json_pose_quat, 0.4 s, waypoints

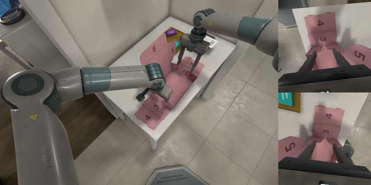R 761 -151 892, -15 16 -97, -74 -67 1, 75. L 605 26 888, 16 -17 -97, 74 67 0, 72. Base. Camera 288 115 1539, 48 2 -88, -14 -99 -10
{"right": {"position": [0.761, -0.151, 0.892], "rotation": [0.043, -0.907, 0.405, 0.104], "gripper": 0.075}, "left": {"position": [0.605, 0.026, 0.888], "rotation": [0.106, 0.401, 0.909, -0.045], "gripper": 0.072}, "base": [0.000, 0.000, 0.000]}

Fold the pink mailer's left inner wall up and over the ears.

{"right": {"position": [0.759, -0.149, 0.881]}, "left": {"position": [0.604, 0.026, 0.887], "rotation": [0.102, 0.402, 0.909, -0.044], "gripper": 0.073}}
